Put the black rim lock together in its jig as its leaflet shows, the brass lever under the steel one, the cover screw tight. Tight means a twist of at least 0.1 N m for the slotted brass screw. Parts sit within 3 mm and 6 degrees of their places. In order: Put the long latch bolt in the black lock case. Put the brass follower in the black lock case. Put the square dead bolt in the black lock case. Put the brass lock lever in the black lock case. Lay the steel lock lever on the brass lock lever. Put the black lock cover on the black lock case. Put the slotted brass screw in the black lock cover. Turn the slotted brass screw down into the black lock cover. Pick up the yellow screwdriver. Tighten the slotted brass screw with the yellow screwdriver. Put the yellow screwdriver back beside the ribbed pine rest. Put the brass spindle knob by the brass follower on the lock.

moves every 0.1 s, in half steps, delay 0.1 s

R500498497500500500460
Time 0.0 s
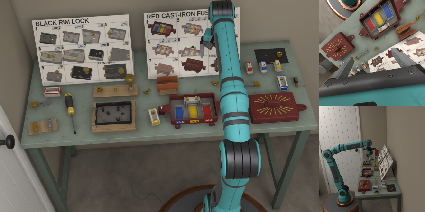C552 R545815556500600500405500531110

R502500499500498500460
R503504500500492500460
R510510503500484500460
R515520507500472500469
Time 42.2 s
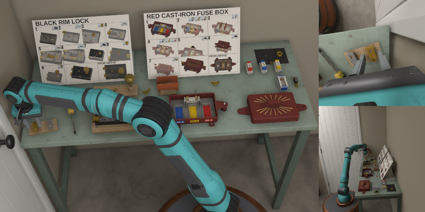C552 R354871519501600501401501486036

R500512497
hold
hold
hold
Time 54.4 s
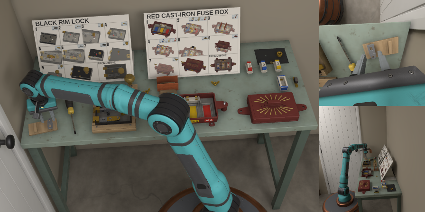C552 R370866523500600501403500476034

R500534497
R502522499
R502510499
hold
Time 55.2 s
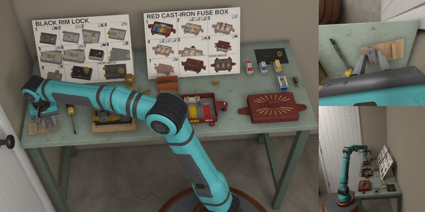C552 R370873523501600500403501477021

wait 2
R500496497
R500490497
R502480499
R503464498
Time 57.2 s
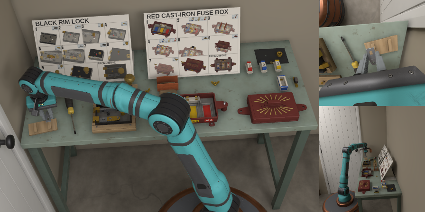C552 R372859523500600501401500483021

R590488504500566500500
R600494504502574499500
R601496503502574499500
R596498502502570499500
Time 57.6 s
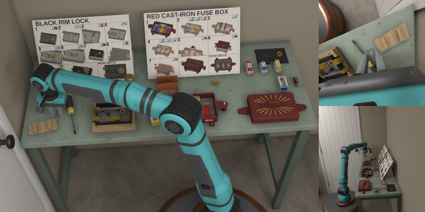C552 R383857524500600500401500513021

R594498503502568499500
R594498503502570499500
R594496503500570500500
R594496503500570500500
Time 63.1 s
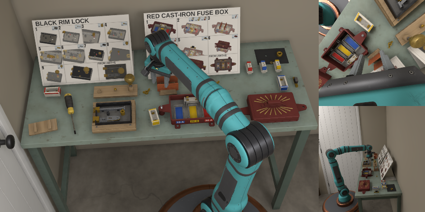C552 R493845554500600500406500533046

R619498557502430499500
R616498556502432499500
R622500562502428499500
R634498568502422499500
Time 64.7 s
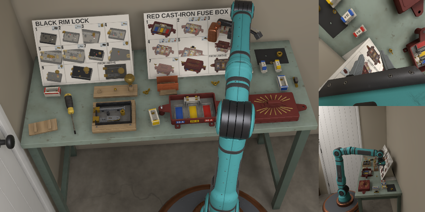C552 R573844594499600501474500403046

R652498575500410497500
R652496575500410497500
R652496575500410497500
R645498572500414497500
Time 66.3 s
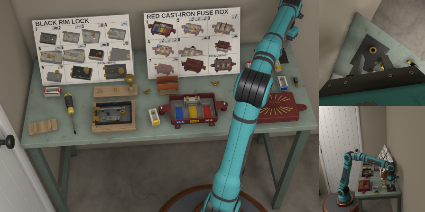C552 R627864620500600500575500433046

hold
hold
R497498500
hold
hold
R497496500
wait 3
R498506497
R499518496
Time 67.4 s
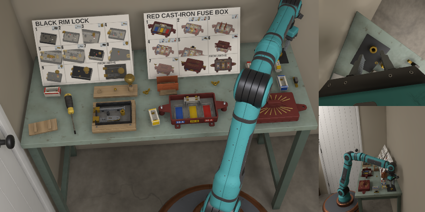C552 R626864621500600500575500433046

R498536494
R500548493
R500552493
R499548496
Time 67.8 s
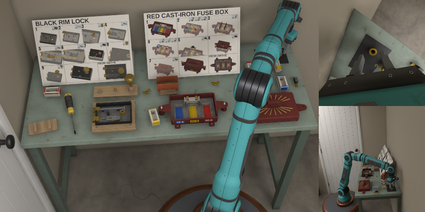C552 R626870620500600500575500433046

R500536497
R499524498
R499512498
hold
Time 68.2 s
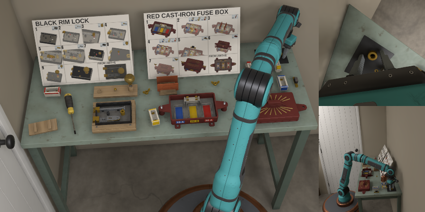C552 R627876620500600500575500433046

hold
hold
R499500498500500500460
R499500498500500500460
R499500498500500500460
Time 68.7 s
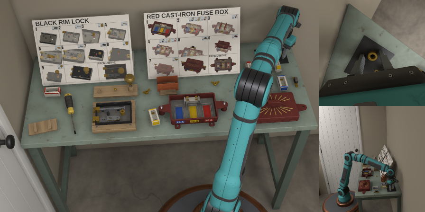C552 R626876620500600500575500433031

R499500498500500500476
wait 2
R498496501
R499492508
R498478511
R498458511
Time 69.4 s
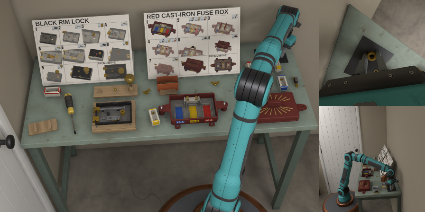C552 R627876621500600500575500433025

R496444505
R498442501
R499452498
hold
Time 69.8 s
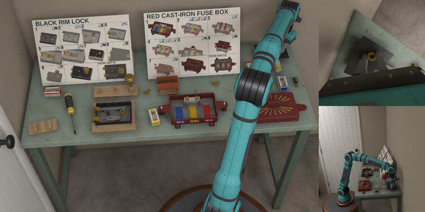C552 R626869622500600500575500433025

hold
hold
hold
R497482500
R497466500
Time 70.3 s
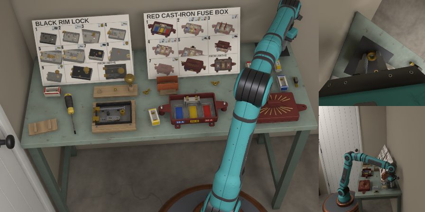C552 R626866621500600500575500433025

R499434498
R499402498
R499372498
R499350498
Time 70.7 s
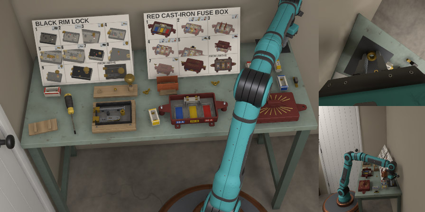C552 R626859622500600500575500433025

R498338497
R498334497
R488336491
R474346485
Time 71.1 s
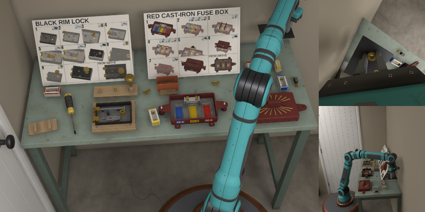C552 R626832621500600500575500433025

R435384466501500502500
R399426447
R369462433
R356482425502500503500
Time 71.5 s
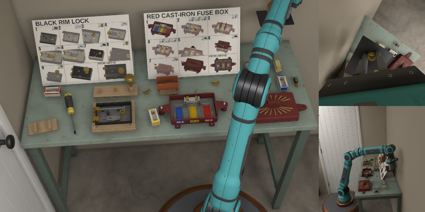C552 R619815618500600500575500433025

R353490425502500503500
R353494425
R353494422502500503500
R353494422
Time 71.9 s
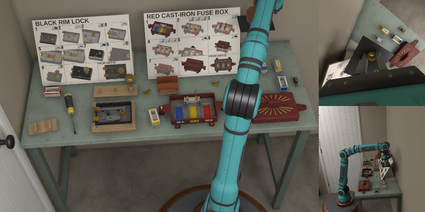C552 R596813607500600502574501433025

R353494422
R352494423502500503500
R352494423
R352494423
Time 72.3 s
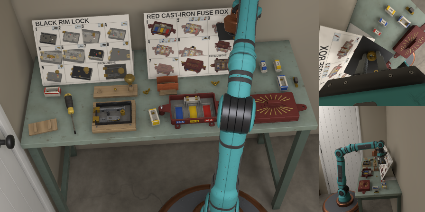C552 R570813594499600503574502433025

R353494422
R354496423501500504500
R354494423
R352494423502500503500
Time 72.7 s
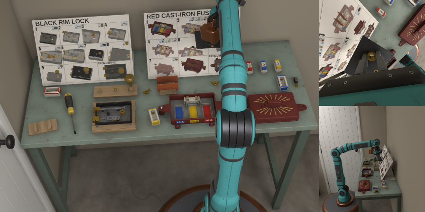C552 R546813582499600504574503433025

R352494423502498503500
R352494423
R353494422
R353494422501500504500
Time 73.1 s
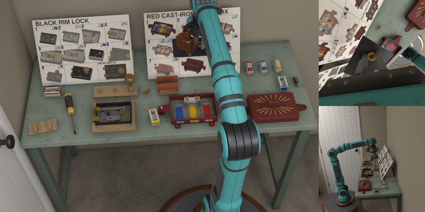C552 R523813570499600505574504433025

R352494423
R352494423501500504500
R352494423502500503500
R352494423
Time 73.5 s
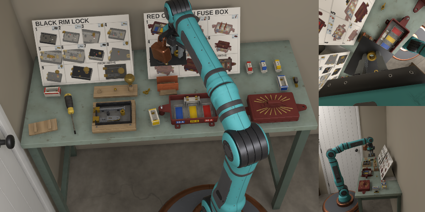C552 R500812559498600506574505433025

R352494423502498503500
R352494423501498504500
R352494423501500504500
R352496423501500504500
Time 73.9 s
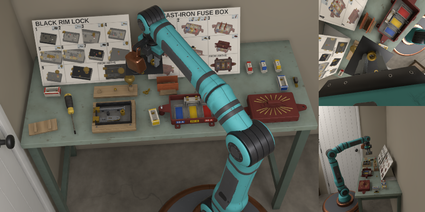C552 R479812549498600507574507434025

R353496422
R358502425501500504500
R386530440
R422562458
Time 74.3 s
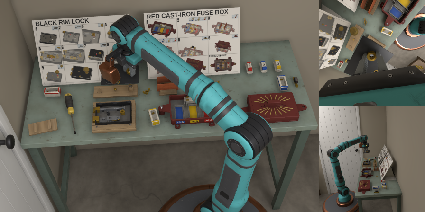C552 R453812536497600508574508433025

R458592476
R482608489
R494616495501498502500
R498618497
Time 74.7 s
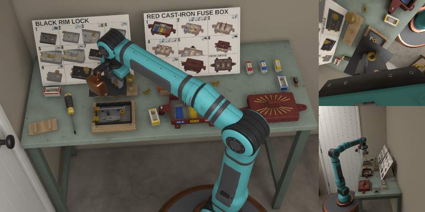C552 R446827533496600508574508433025

R500618497
R502616499
R502614499
R503608498
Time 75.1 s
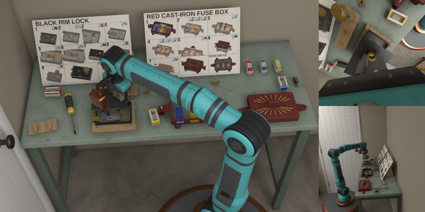C552 R446846533496600508575509434025

R502586496
R502562496
R500534497
R500514497
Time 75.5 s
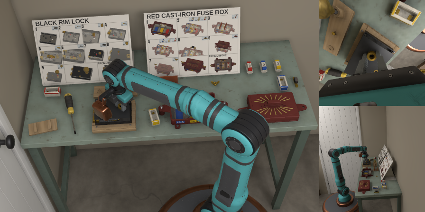C552 R446860533496600509575509434025

hold
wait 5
R503494498
hold
hold
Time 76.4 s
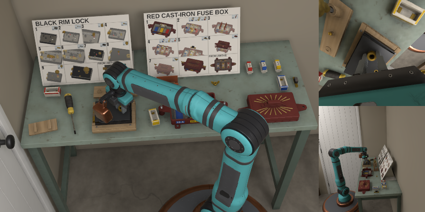C552 R446862532496600508575509434025

R502498499
R502502499
R502504499
R502504499
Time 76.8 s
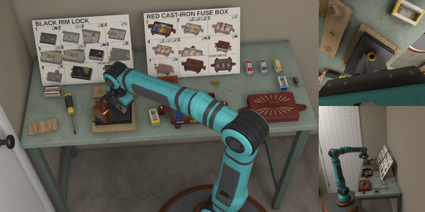C552 R446862533496600508575509434025

R505502496
R505500494
R507498492498502501500
R505498494497500500500
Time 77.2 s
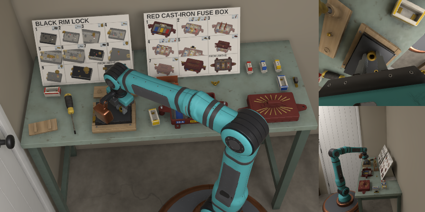C552 R447863533496600509574509434025

R502500493493500498500
R502502493491500494500
R502504493488500494500
R502506493488500494500
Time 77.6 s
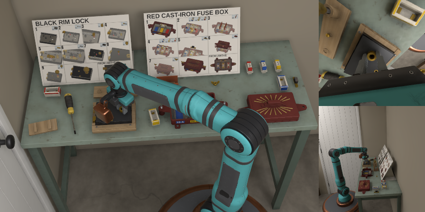C552 R447864533497600506574506433025

R502506493
R502506493493500498500
hold
hold
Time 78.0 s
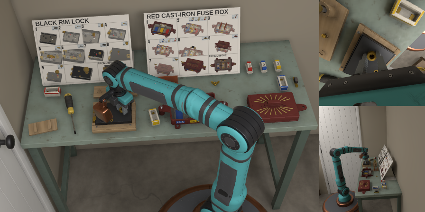C552 R447865533499600502574502433025

hold
R500496497
hold
hold
R500496497501500502500
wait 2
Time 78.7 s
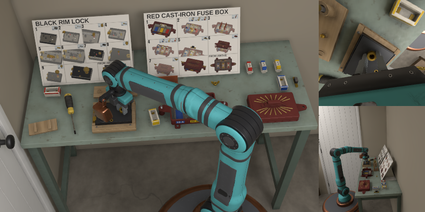C552 R447865533500600501574501433025

hold
hold
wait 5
R502498499500500500510
R502498499500500500508
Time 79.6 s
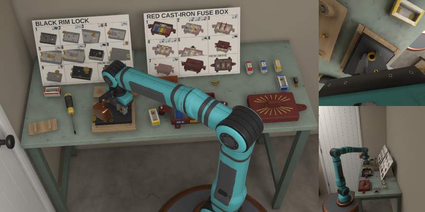C552 R447865533500600501574501433034

hold
hold
R502492496
R501482494497500500500
R498468501497504500500
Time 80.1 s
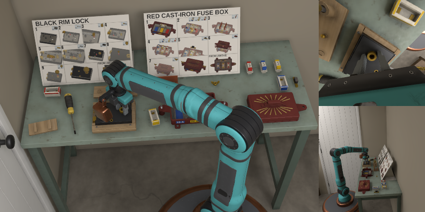C552 R447865533500600501574501433033

R494456519500512500500
R488452541500522500500
R479460570500536500500
R472470590500546500491
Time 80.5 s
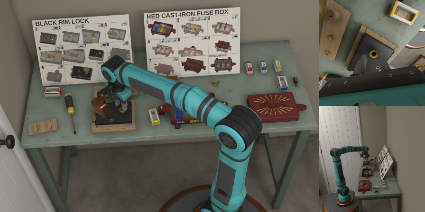C552 R445858536500600500569500428033

R468478605500554500500
R468482608502556499500
R469482610502556499500
R470490604503552500500
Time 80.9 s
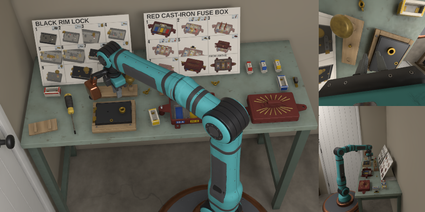C552 R441855551500600499549499413024

R474508589503546500500
R481524566501534502500
R490536537
R496532515
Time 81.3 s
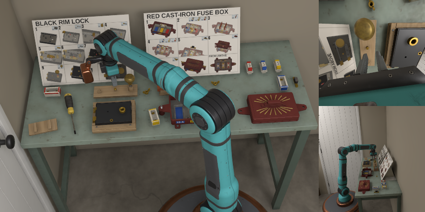C552 R437856566500600500525500403024

R500522503
hold
hold
hold
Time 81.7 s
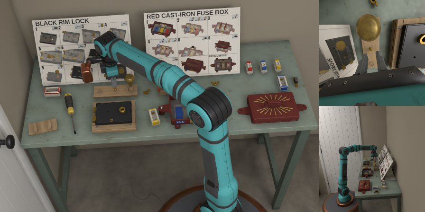C552 R436861568500600500521500402024

hold
R502504499
R502514499
R500530500
R501540502
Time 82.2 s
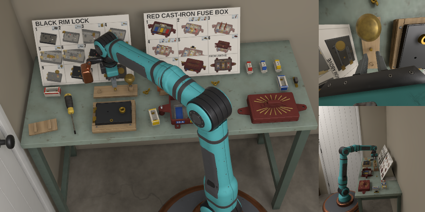C552 R436862568500600500522500402024

R500546503
R501542502
R500532500
R500522497
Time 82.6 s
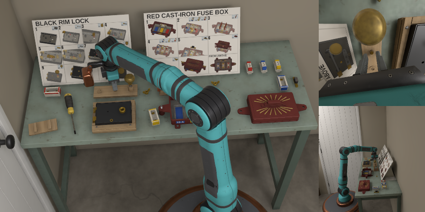C552 R436869569500600500522500402024

hold
hold
hold
hold
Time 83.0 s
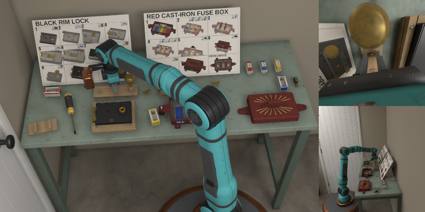C552 R436871569500600500522500402024

R502496499500500500476
hold
hold
hold
R500494497
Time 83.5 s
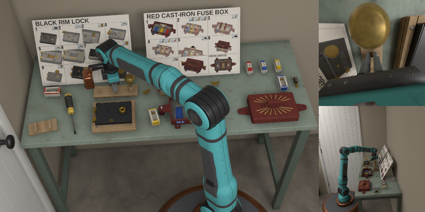C552 R436871569500600500522500402009

R500486497
R500474497
R500458497
R502452496
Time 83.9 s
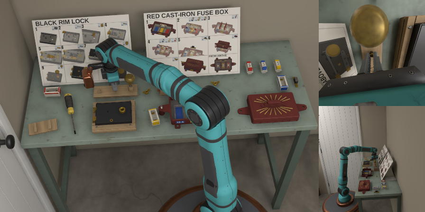C552 R436869569500600500522500402009

R500456497
R502468499
R502480499
hold
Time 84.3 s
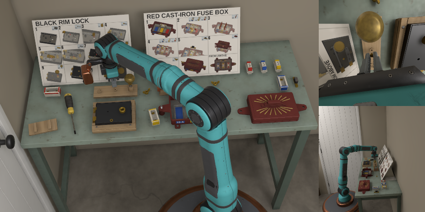C552 R436863569500600500522500402009

hold
hold
hold
R500486497
R500474493
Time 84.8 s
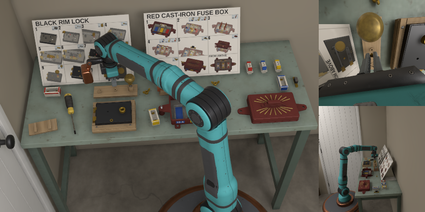C552 R436863569500600500522500402009

R499460471
R496454444502498499500
R490460405500496500500
R485472375500494500500
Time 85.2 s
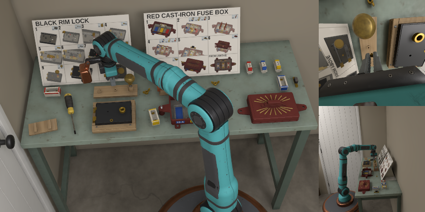C552 R435856562500600500522500403009

R482484354500494500500
R483492351500494500500
R486508369500494503500
R489526397
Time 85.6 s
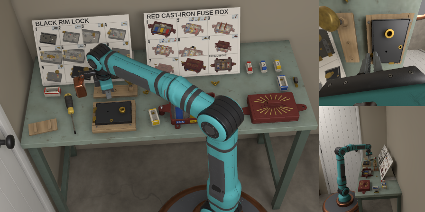C552 R432855543501600501525501403009

R494538435
R497538465
R499524486
R502512493500500500500
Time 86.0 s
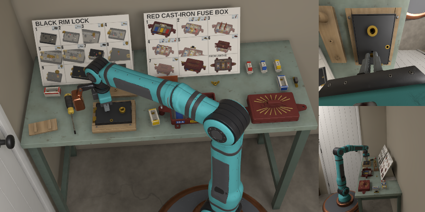C552 R431861532500600500527500404009

hold
hold
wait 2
R500502497
R500508497
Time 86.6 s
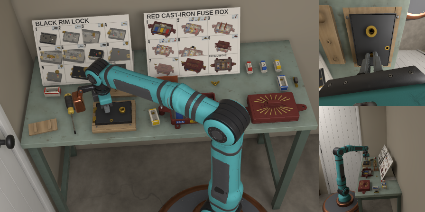C552 R431862532500600500527500404009

R500512497
R502512499
R500498497
hold
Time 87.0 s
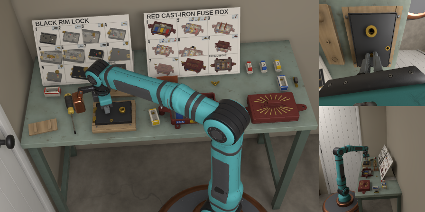C552 R431863532499600500527500404009

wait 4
R503498498
hold
hold
hold
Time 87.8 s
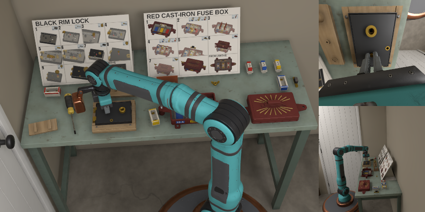C552 R431863532500600500527500404009

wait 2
R502496499499498498500
R503498500
R503502500
R502506499
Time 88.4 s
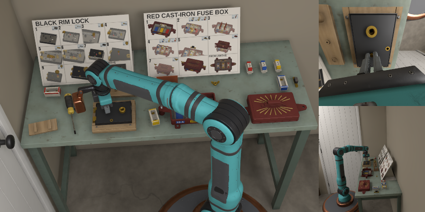C552 R431863532500600500527499404009

R502508499
R500506497
R502496496
R502494496
